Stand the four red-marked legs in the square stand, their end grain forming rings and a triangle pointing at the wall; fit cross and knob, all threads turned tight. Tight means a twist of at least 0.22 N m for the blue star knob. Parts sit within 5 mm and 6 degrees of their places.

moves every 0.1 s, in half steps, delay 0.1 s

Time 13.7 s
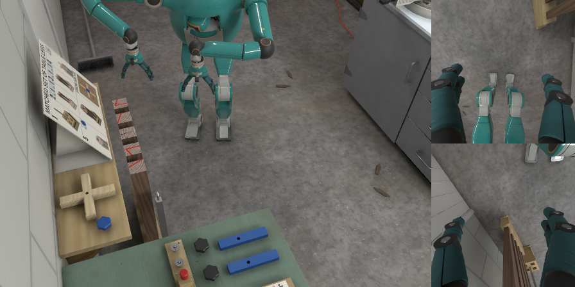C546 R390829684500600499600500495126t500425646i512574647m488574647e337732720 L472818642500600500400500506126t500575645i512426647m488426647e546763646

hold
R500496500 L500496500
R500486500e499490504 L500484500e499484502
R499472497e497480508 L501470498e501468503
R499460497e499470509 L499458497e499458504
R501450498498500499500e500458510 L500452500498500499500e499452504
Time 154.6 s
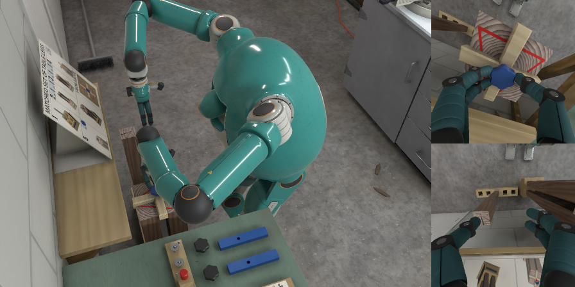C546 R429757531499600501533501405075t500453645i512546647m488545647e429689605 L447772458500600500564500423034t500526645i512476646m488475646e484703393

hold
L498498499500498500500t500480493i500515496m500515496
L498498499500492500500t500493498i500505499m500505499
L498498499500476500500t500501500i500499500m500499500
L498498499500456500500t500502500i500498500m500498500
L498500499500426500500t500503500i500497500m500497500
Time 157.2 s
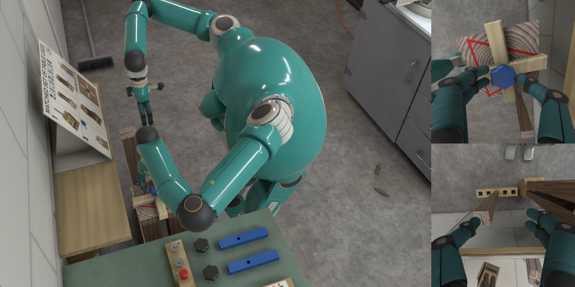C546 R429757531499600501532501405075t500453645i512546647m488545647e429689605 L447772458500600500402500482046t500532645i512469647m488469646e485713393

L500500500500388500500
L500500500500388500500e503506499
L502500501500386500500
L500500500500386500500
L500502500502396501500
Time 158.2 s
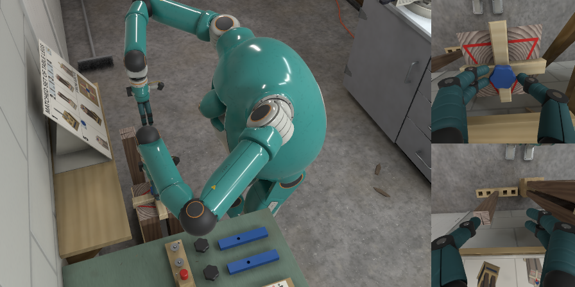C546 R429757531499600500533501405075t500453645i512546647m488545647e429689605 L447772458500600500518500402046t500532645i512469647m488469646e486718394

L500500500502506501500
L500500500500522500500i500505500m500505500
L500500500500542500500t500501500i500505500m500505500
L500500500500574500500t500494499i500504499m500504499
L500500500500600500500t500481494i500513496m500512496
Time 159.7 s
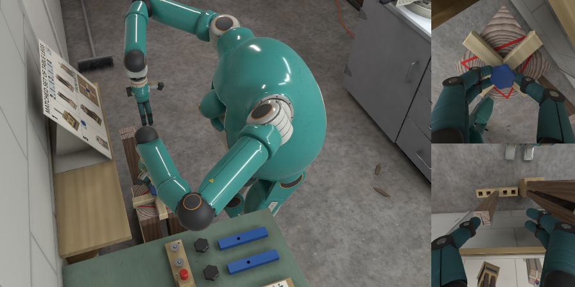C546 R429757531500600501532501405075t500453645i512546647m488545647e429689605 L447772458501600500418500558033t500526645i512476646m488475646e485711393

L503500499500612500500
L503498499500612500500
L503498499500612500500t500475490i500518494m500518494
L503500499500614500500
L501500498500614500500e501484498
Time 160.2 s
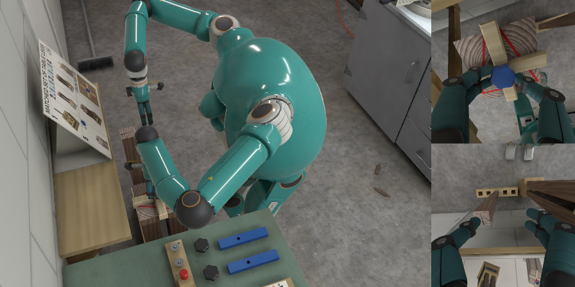C546 R429757531499600500532501405075t500453645i512546647m488545647e429689605 L447772458500600500511500599033t500526645i512476646m488476646e484709393

L502498497500612500500
L501500498499614502500
L501500498500614500500
L501498498500612500500
L500500500500476500500
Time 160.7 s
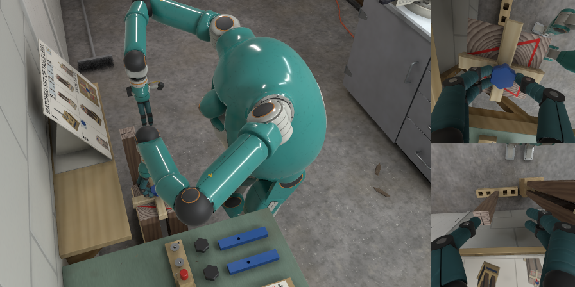C546 R429757531499600500533501405075t500453645i512546647m488545647e429689605 L447772458500600500593500537034t500526645i512476646m488476646e484706393

hold
hold
hold
hold
L500500500500510500500
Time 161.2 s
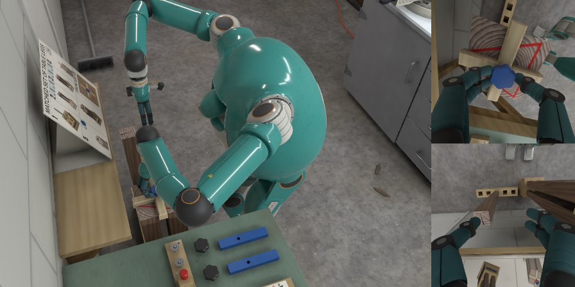C546 R429757531499600500533501405075t500453645i512546647m488545647e429689605 L447772458500600500583500556033t500526645i512476646m488475646e484707393

L500500500500520500500
L500500500500522500500
L500500500500522500500
L500500500500516500500
hold
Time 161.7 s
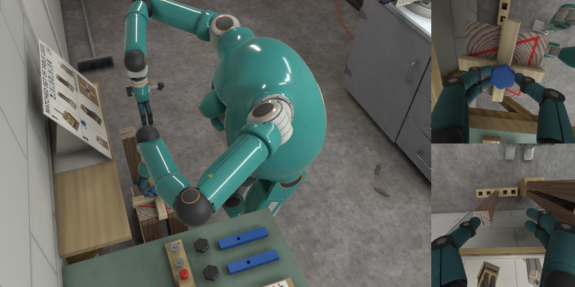C546 R429757531499600500533501405075t500453645i512546647m488545647e429689605 L447772458500600499591500541033t500526645i512476646m488475646e484706393

hold
Lt500481494i500514496m500514496
Lt500493498i500505499m500505499
L500500500500502500500t500501500i500499500m500499500
Lt500502500i500498500m500498500
L500500500t500503500i500497500m500497500
L500496500t500504500i500496500m500496500
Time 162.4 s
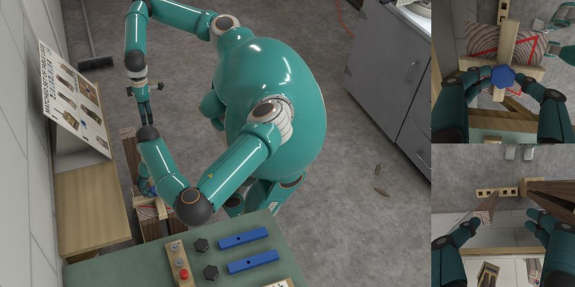C546 R429757531499600501532501405075t500453645i512546647m488545647e429689605 L447772458500600499591501541038t500529645i512473647m488473646e484706393

L500478500t500511500i500489500m500488500
L500454500t500509500m500490500
L505428496
L514412490e515444489
L530410481e530440481
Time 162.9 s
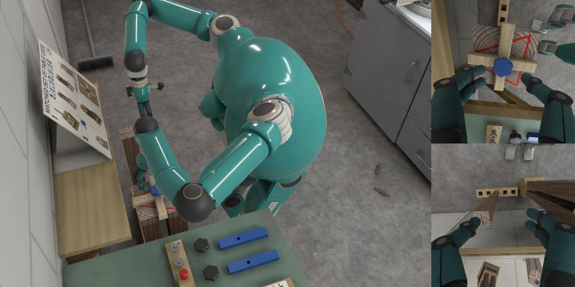C546 R429757531499600500533501405075t500453645i512546647m488545647e429689605 L448760457499600499592501540059t500539645i512463647m488462646e484701393

L539418475e540448477
L535438478e538462480
L523458484
L511480491
hold
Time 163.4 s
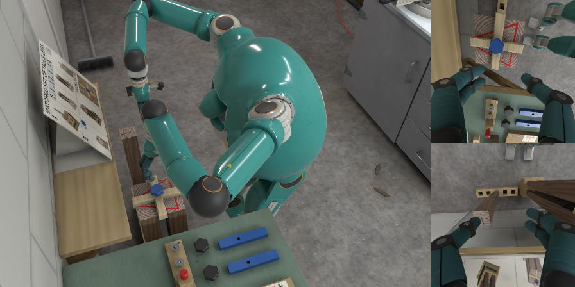C546 R429756531499600500532501405075t500453645i512546647m488545647e429688605 L456743452499600499592501540060t500539645i512462646m488462646e493688388

hold
hold
hold
hold
hold
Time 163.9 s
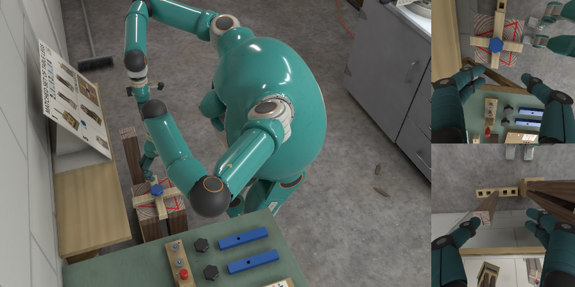C546 R429757531499600500533501405075t500453645i512546647m488545647e429688605 L456743452500600499592501540060t500539645i512462646m488462646e493688387

hold
hold
hold
hold
hold
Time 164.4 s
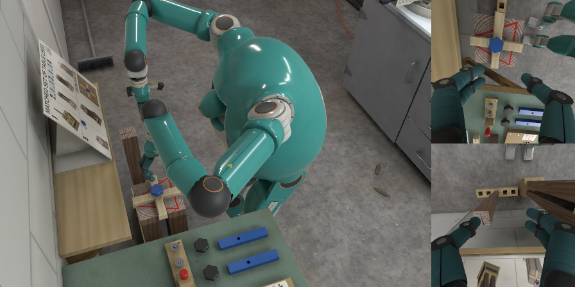C546 R429757531499600500533501405075t500453645i512546647m488545647e429688605 L456743452500600499592501540060t500539645i512462646m488462646e493688387

done
